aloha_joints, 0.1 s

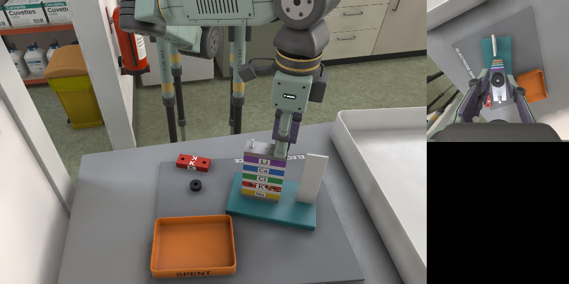R joints 23 122 -86 72 -60 103 162, 749 178 188, 0 0 -100, 95 -31 0, 34. Torso joints 588. Base. Camera 1163 66 559, -74 -2 -67, -1 100 -2
[0.396, 2.125, -1.498, 1.261, -1.055, 1.792, 2.832, 0.28, 0.588, 0.000, 0.000, 0.000]

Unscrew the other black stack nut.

[0.396, 2.123, -1.494, 1.262, -1.057, 1.794, 2.811, 0.12, 0.588, 0.000, 0.000, 0.000]
